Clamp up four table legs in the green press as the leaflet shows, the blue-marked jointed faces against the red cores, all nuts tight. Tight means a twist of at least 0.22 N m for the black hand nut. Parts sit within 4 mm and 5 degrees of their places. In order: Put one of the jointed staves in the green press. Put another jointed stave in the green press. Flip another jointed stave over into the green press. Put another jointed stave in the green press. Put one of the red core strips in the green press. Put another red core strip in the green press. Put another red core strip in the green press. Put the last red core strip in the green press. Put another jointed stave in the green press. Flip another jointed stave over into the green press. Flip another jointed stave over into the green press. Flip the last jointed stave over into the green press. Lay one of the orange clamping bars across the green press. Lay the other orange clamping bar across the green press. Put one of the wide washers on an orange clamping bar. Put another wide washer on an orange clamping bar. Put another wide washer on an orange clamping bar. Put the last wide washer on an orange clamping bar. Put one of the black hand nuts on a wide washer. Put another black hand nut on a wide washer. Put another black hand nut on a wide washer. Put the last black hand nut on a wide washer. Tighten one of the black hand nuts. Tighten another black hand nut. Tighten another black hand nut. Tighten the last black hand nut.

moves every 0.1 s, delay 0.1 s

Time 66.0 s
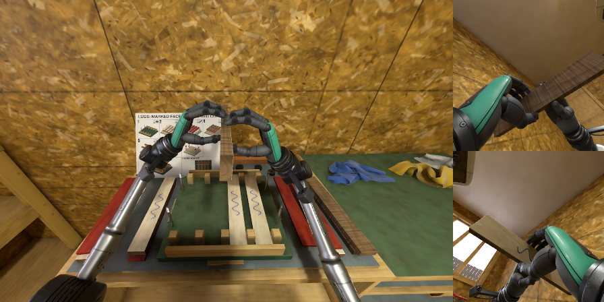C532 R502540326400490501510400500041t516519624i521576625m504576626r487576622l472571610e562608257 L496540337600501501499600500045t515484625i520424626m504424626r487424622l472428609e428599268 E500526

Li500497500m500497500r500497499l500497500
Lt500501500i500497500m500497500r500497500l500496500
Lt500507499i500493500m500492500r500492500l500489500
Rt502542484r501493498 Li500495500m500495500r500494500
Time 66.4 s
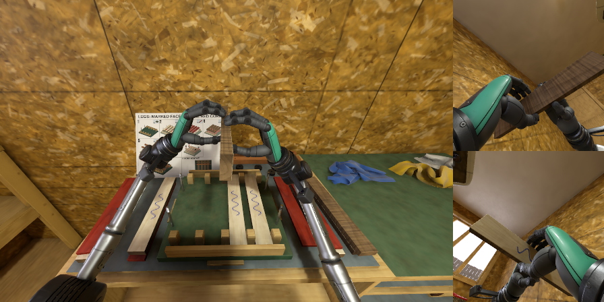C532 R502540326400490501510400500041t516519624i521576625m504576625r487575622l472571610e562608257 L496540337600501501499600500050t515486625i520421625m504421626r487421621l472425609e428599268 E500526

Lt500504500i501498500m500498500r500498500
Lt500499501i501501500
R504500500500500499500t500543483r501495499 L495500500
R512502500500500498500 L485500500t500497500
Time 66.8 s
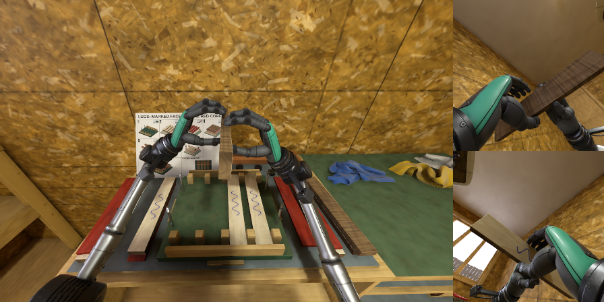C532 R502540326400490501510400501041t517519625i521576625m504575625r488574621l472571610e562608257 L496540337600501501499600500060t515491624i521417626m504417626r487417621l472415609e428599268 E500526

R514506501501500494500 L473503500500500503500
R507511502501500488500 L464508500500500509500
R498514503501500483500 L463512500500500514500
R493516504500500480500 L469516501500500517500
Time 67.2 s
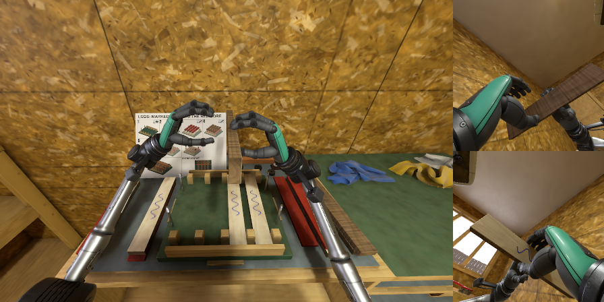C532 R506543327400499501501400500041t517519625i521576625m504575625r488574621l472571610e568607258 L487542337600506501494600500056t515488624i521418626m504417626r487417621l472415609e422598267 E500526

R492516504500500480500 L476518501500500519500e468481499
R493516504500500480500 L479519501500500520500
R492516503501500480500t499543483e523483512 L480518500500500520500
R491517504501500480500e521482513 L480519500500500520500
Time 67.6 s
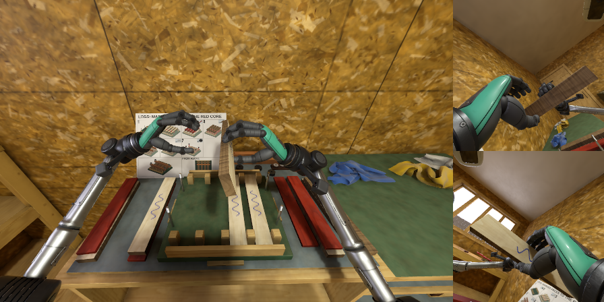C532 R503551329404527501473404500041t517519625i521575625m504575625r488574621l472571610e577602262 L476550338595531501469595500056t515488624i521418626m504417626r487417621l472415609e409591266 E500526

R491517504500500480500e518482513 L480519501500500520500
R491516504500500480500e514482514 L479519501500500520500
R491516503501500480500e512482514 L480519500500500520500
R491516503501500481500e509481515 L480519500500500520500
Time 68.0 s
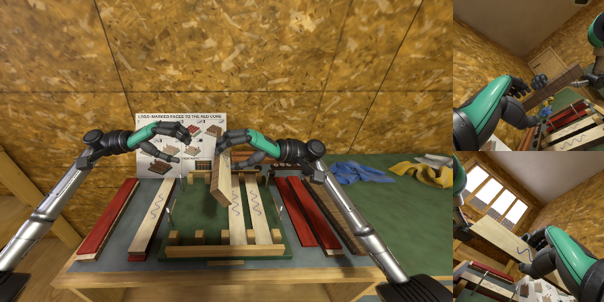C532 R500559330415553500447415500041t515519625i521575625m504575625r488575621l472571610e585594267 L467559338583556501444583500056t515488624i521418626m504417626r487417621l472415609e401584266 E500526

R491516504501500481500 L481519500500500520500
R491516504500500480500 L481519501499500520500
R491516504500500480500 L481519501500500520500
R491517504501500481500 L481520501500500520500
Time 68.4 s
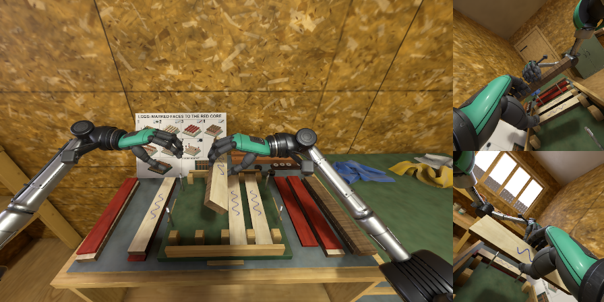C532 R496567332433574500426433499041t515519625i521575625m504575625r488575621l472571610e587586274 L458568338564577501423564499056t515488624i521418626m504417626r487417621l472415609e395577266 E500526

R490518503501500481500 L481520500500500520500
R490519503501500480500 L481520500500500520500
R490523503501500480500 L481521501500500520500
R490530504501500481500 L481523501500500520500
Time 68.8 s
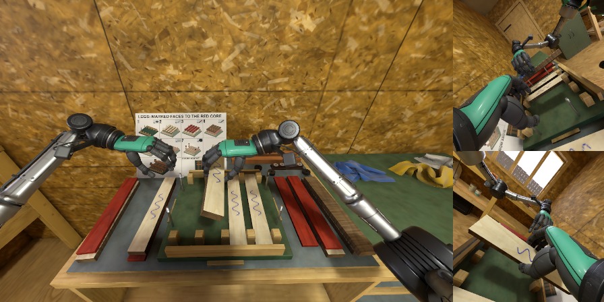C532 R493575333456590500410456499041t515519624i521575625m504575626r488575622l472571610e585579280 L449577339540592500408540499056t515488624i521418626m504417626r487417621l472415609e392572266 E500526

R492537503501500484500 L482528501500500520500
R495540502501500490500 L483537500500500519500
R497535500500500495500 L487544500500500515500e496500495
R499525500 L492546500500500510500
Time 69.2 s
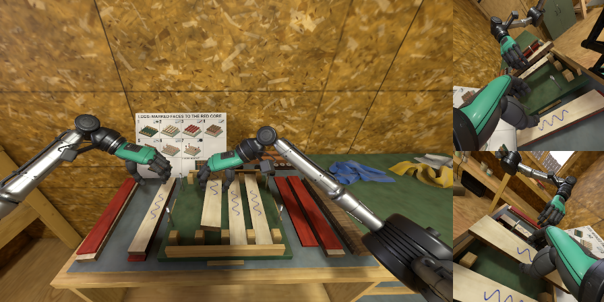C532 R491590335477597501403477499041t515519624i521575625m504575626r488576622l472571610e581578283 L440590339513599500401513499056t515488624i521418626m504417626r487417621l472415609e391570266 E500526

R500513500 L496539500
L499529500
L500516500
R500498499
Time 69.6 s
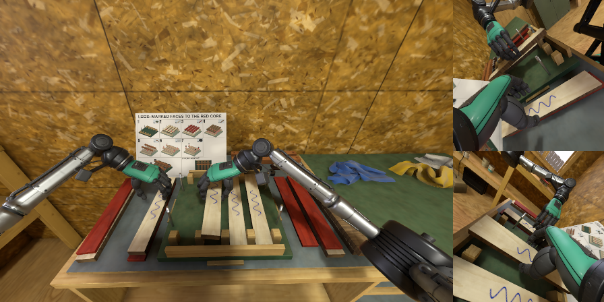C532 R490598335478598500402478499041t515519624i521575625m504575626r488576622l472571610e581580282 L438606339504600500400504499056t515488624i521418626m504417626r487417621l472415609e391572264 E500526

L500501499
hold
hold
hold
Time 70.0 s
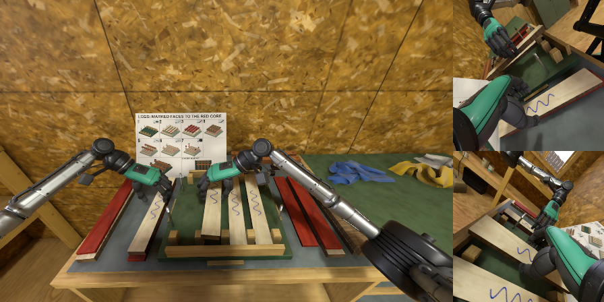C532 R490597335478598500402478499041t515519624i521575625m504575626r488576622l472571610e581580282 L438608339505600500400505499056t515488624i521418626m504417626r487417621l472415609e391573263 E500526

hold
hold
R500498500
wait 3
R500499500502499500500 L500506500
R500500501503498500500 L500512500
R500503501t503543483r500494499 L500517500
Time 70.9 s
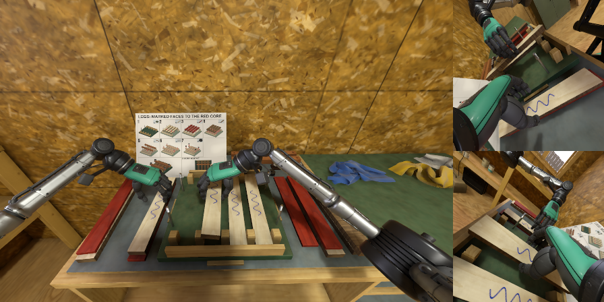C532 R490597335478598501402478498041t515519624i521575625m504575626r488576622l472571610e581580282 L438608339505600500400505499056t515488624i521418626m504417626r487417621l472415609e391573263 E500526

R499507501 L500518500
R500510500 L500515500500501501500
R501510500 L500511499
R504506500
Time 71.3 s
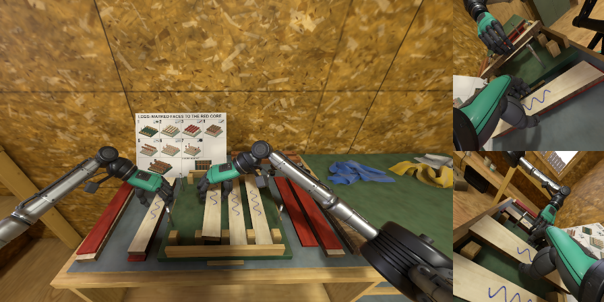C532 R490600335478598502402478496041t515519624i521575625m504575626r487576622l472571610e581581281 L438616339504600500400504500056t515488624i521418626m504417626r487417621l472415609e392575263 E500526

R505502499500500498500
R502502499501500493500
R497505499503501487500
R497507498504501487500 L500500500
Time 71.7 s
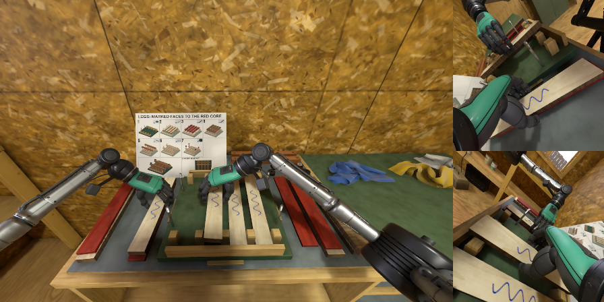C532 R491602335482598503402482496041t515519624i521576625m504576626r487576622l472571610e581581282 L438617339504600500400504500056t515488624i521418626m504417626r487417621l472415609e392576263 E500526

R498507497504501491500
R499508497502500495500
R499509498e501499500
R500511499499500500500
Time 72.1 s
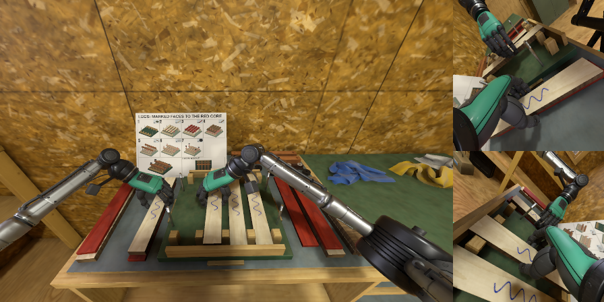C532 R490605335495600507400496497041t515519624i521575625m504576626r487576622l472571610e579579284 L438617339504600500400504500056t515488624i521418626m504417626r487417621l472415609e392576263 E500526

R500513500498500500500
R500513501497500500500
R500509501497500500500
R500504500498500500500
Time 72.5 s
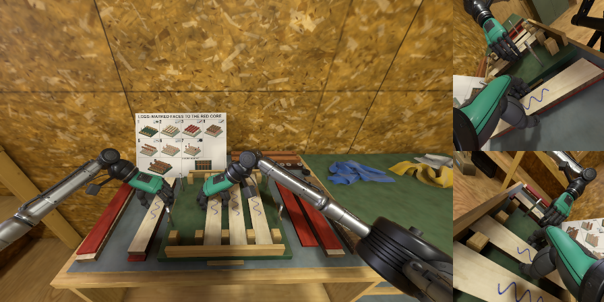C532 R490611335496600504400496497041t515519624i521575625m504576626r487576622l472571610e578580283 L438617339504600500400504500056t515488624i521418626m504417626r487417621l472415609e392576263 E500526

R500501500499500500500
hold
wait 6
Rt501523495i500487498m500493498r500497500 Lt500495500i500505500m500505500r500505500l500505500
Rt500501500i500499500m500499500r500499500
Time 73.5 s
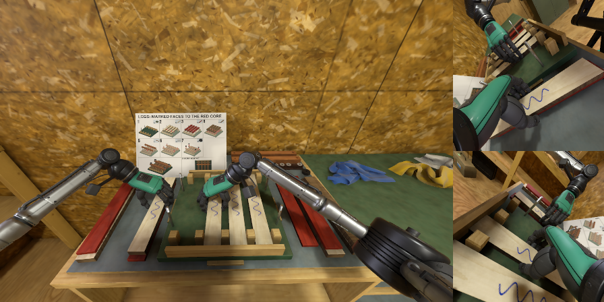C532 R490612335496600502400496497041t515519624i521575625m504576626r487576622l472571610e577580283 L438617339504600500400504500056t515488624i521418626m504417626r487417621l472415609e392576263 E500526

Rt500499500i500501500m500501500r500501500l500501500 Li500505500m500506500r500505500l500505500
Rt500499500i500502500m500502500r500502500l500502500 Lt500496500i500505500m500506500r500505500l500505500
Rt500499500i500502500m500502500r500503500l500503500 Lt500496500i500505500m500506500r500505500l500505500
Rt500499500i500502500m500503500r500503500l500504500 Lt500493499i500504499m500502499r500505500l500505500
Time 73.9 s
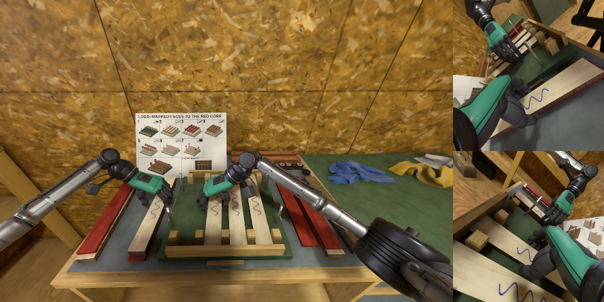C532 R490612335496600502400496497047t515516625i521578626m504578626r487577622l472573610e577580283 L438617339504600500400504500046t515484625i521424626m504424626r487424621l472423609e392576263 E500526

Rt500493499i500507500m500507500r500507500l500511500 Lt502475495i499511498m501505498r501502500
Rt500495500i500506500m500505500r500505500 Lt503460487i499519495m501509496r501504499
Rt500497500i500502500m500501500r500501500 Lt504457484i499521494m501511496r501506499
Rt500501500i500498500 Lt504457484i500524494m500514496r500506499l500501500
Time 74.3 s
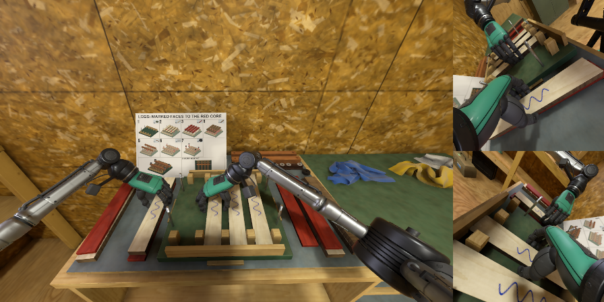C532 R490612335496600502400496497057t515511624i521583626m504583626r487583622l472583610e577580283 L438617339504600500400504500043t516482624i521425625m504425625r488424622l472427609e392576263 E500526

R501495499 L501494500i500525493l500503500
R501485500 L501484500t503458484
R501472500 L500469500
R501460500 L500455500
